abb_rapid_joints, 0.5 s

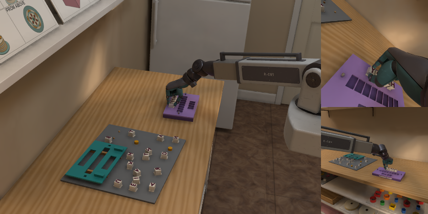R joints 24 74 110 32 -43 -50, 689 -193 846, 7 2 -100, 99 15 7, 2, tips 15 30 122, 16 63 122, 7 32 69, -8 29 65, -17 31 57. Torso joints 699. Base. Camera 109 1528 1753, 31 -83 -46, -93 -37 5
MoveAbsJ [23.8,74.1,109.7,31.9,-42.7,-49.8], vmax, fine, tool0;
g_MoveTo 2.2;
Set_thumb [14.9,30.4,122.0];
Set_index [15.9,62.8,122.3];
Set_middle [6.8,32.4,69.4];
Set_ring [-7.7,28.6,64.6];
Set_little [-16.5,30.9,56.6];
Set_torso [699.3];
Set_base [0.0,0.0,0.0];

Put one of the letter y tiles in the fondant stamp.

MoveAbsJ [23.7,73.8,111.2,31.9,-42.6,-49.9], vmax, fine, tool0;
g_MoveTo 0.0;
Set_thumb [16.9,40.4,119.0];
Set_index [16.6,56.3,121.3];
Set_middle [6.7,32.0,70.0];
Set_ring [-7.9,28.7,63.9];
Set_little [-15.8,31.0,57.3];
